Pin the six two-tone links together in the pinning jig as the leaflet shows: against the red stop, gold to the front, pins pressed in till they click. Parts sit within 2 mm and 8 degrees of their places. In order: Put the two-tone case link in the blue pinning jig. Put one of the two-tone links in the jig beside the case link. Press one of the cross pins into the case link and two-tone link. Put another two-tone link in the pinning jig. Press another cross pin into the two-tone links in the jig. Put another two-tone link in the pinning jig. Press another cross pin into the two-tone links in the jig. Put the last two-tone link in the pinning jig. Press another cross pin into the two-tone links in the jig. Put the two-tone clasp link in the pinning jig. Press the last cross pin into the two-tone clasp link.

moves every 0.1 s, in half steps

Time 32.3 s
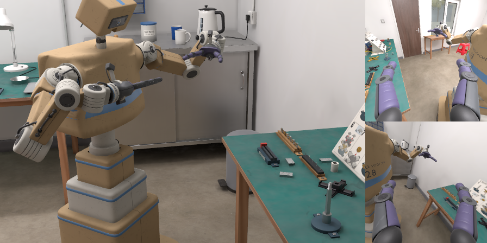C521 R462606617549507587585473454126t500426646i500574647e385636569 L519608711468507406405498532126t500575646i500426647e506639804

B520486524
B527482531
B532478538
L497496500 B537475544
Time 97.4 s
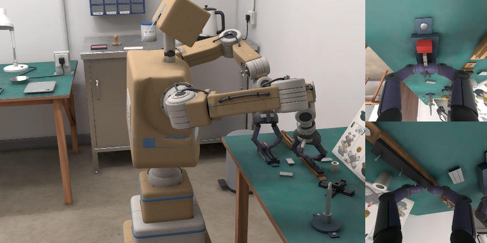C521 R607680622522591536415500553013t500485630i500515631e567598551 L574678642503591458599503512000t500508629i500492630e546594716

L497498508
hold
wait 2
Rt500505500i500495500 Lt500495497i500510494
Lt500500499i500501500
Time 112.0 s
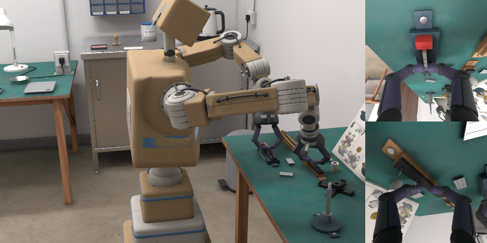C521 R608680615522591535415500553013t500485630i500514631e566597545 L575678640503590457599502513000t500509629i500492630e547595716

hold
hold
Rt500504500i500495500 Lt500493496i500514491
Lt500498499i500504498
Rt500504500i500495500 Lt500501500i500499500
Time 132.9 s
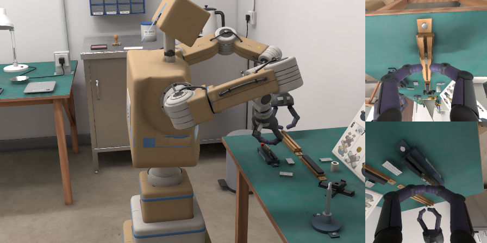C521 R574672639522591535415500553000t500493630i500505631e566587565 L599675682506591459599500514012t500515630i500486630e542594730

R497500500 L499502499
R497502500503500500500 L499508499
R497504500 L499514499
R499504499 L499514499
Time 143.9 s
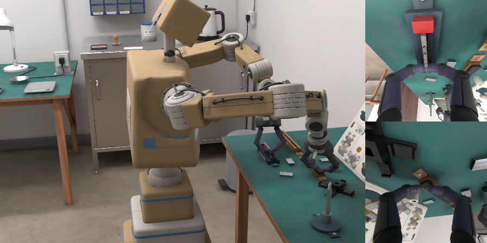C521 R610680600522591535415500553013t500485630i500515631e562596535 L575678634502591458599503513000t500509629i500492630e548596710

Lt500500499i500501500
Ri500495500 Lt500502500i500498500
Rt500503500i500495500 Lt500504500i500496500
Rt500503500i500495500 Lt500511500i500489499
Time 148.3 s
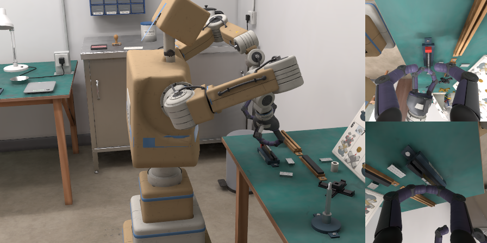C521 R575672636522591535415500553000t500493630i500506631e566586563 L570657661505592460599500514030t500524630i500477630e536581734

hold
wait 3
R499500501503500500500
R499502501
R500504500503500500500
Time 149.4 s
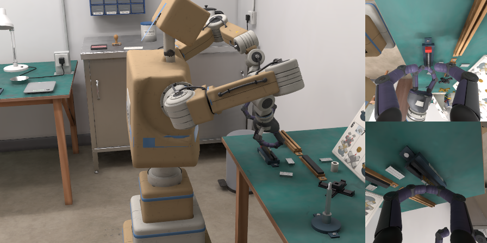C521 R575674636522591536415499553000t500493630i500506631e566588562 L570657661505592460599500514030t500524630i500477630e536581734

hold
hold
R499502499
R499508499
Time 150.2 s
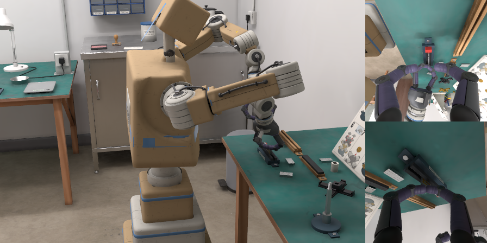C521 R575676636522590537415499553000t500493629i500506631e567590562 L570657661505592460599500514030t500524630i500477630e536581734

R499502499i500490494
R499498499t500506497i500489493
Rt500507496i500487492 L499496499
Rt500508495
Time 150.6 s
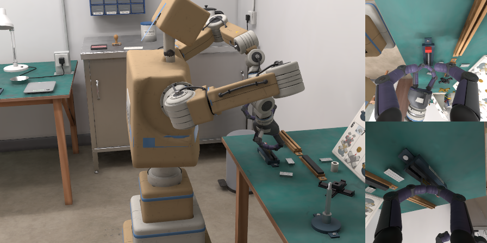C521 R575676636522591536415499553000t500493630i500506631e567590562 L570657661505592460599500514030t500524630i500477630e536581734

Rt500507496i500488492
Rt500508495i500487491
Rt500506497i500490494
Rt500502499i500496498
Rt500499500i500501500
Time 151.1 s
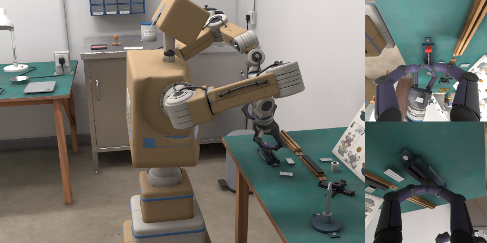C521 R575676636522591536415499553000t500493630i500506631e567590562 L570656661505592460599500514030t500524630i500477630e536581734

Rt500496500i500503500
Rt500494500i500506500
Rt500490501i500509500
R497498500t500491502i500507500
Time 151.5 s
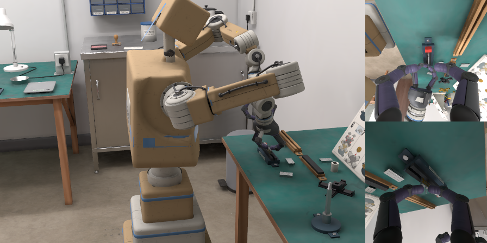C521 R575676636522591536415499553006t500488629i500511631e567590562 L570656661505592460599500514030t500524630i500477630e536581734

Rt500492501i500504500
Rt500494501
hold
R499496499t500502501
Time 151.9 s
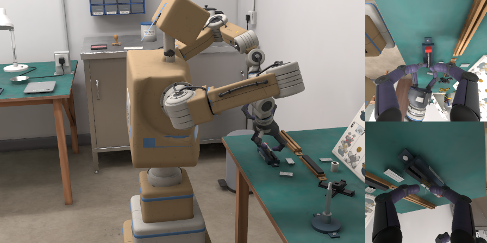C521 R575676636522591536415499553018t500480630i500514631e567590562 L570657661505592460599500514030t500524630i500477630e536581734

R497486500496500501500t500505500
R497476500490500504500
R497472503481500509500
R496476504476500515500
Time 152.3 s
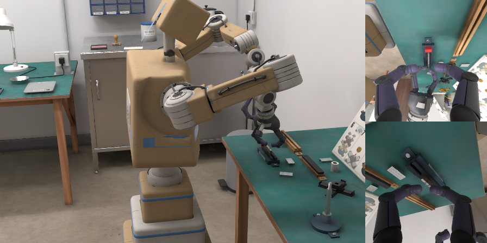C521 R575672636517594528415500553013t500485630i500515631e566586566 L570656661505592460599500514030t500524630i500477630e536581734

R491482511473500518500
R487488515473500515500
R488496514479500512500
R493504507486500508500
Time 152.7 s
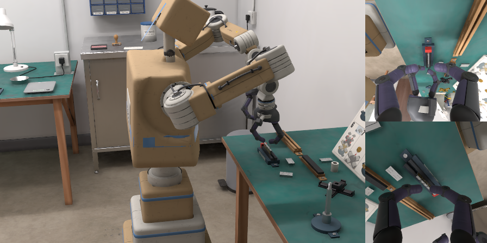C521 R572671639507599511415500553013t500485630i500515631e563583579 L570657661505592460599500514030t500524630i500477630e536581734

R496510501493500504500
R497514497
R497514497
R497514497
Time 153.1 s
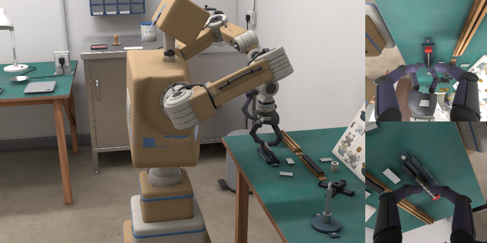C521 R572673639506599509415500553013t500485629i500515631e563584582 L570656661505592460599500514030t500524630i500477630e536581734

R499514499
R497514500
R497518500
R496518501
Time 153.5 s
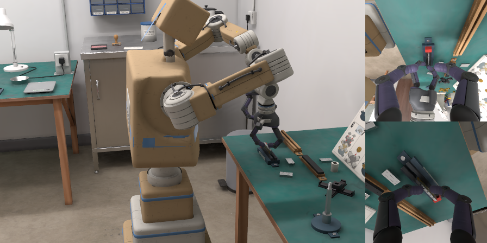C521 R573675638507599509415501553011t500487626i500515631e563586582 L570656661505592460599500514030t500524630i500477630e536581734

R496516501t500498505
Rt500497506
Rt500497506
Rt500496506
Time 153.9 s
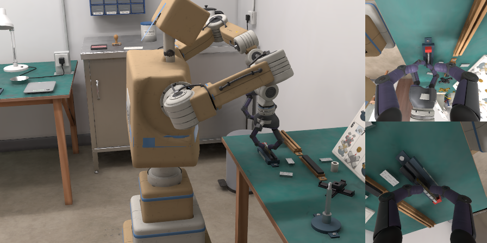C521 R573676639506599509415501553011t500487628i500515631e563586582 L570657661505592460599500514030t500524630i500477630e536581734

Rt500496506
Rt500495506
Rt500492506i500503500
R496502498t500479506i500513500
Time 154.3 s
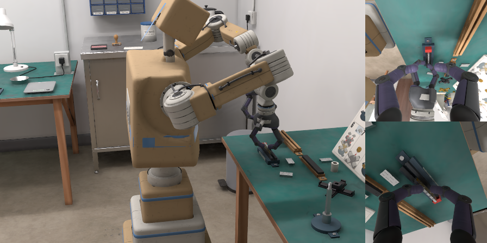C521 R572676639506599509415501553014t500485629i500516631e563586582 L570656661505592460599500514030t500524630i500477630e536581734

R496494498t500476505
R497480497t500477504
R499466493t500483502e492474491
R492450480506500497500t500502498e492464469
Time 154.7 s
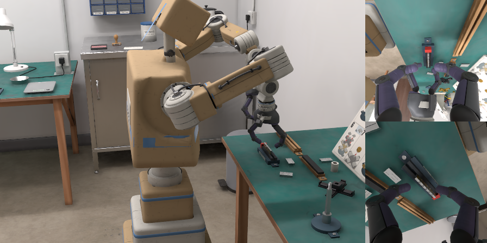C521 R572671638506599509415500553051t500460634i500527631e562583582 L570657661505592460599500514030t500524630i500477630e536581734

R485442464510500493500t500509497
R476448443516498490500t500511497
R471460423520498489500
R469470416520500489500
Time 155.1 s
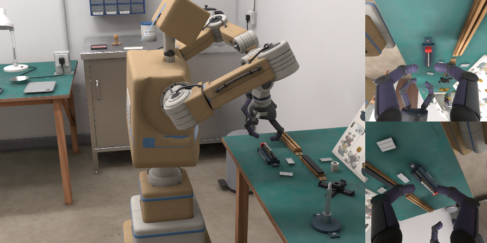C521 R568662626514597522415501553040t500471630i500527631e561577563 L570656661505592460599500514030t500524630i500477630e535581734

R471476420519500491500
R473480434514500492500
R479482449511500495500
R485488464507500496500
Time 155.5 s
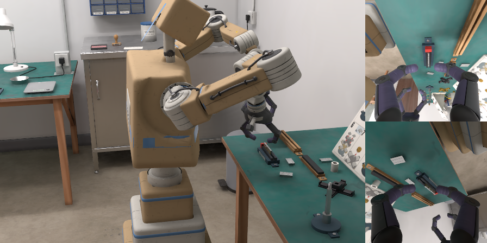C521 R563658613520593532415500553040t500471630i500527631e558577542 L570656661505592460599500514030t500524630i500477630e536581734

R489490474506500497500
R492492483503500497500
R493494490501500499500
hold
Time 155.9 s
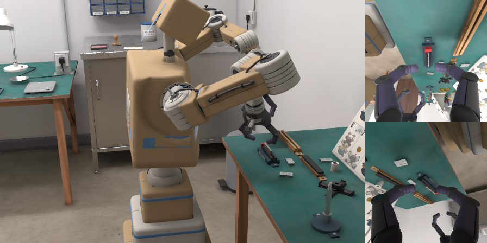C521 R562657610522592534415500553040t500471630i500527631e555578536 L570656661505592460599500514030t500524630i500477630e536581734

hold
hold
hold
hold
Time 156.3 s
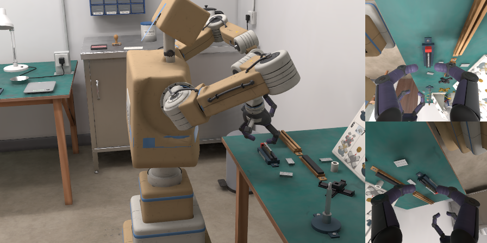C521 R562657610521592534415500553040t500471630i500527631e555578536 L570656661505592460599500514030t500524630i500477630e536581734

hold
hold
hold
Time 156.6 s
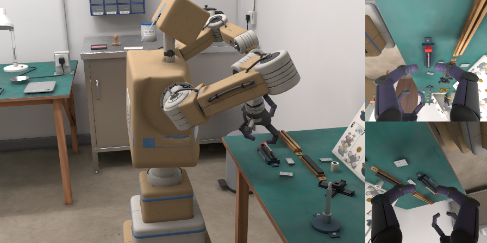C521 R562657610521592534415500553040t500471630i500527631e555578536 L570656661505592460599500514030t500524630i500477630e536581734

hold
hold
hold
hold
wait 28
done
